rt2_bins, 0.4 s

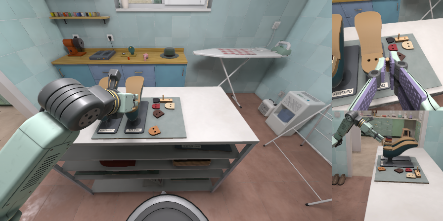R 600 137 1077, 82 -11 -56, -14 -99 0, 6. Camera 240 2 1342, 75 2 -66, 2 -100 0

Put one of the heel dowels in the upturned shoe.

0 135 135 127 128 130 128 255
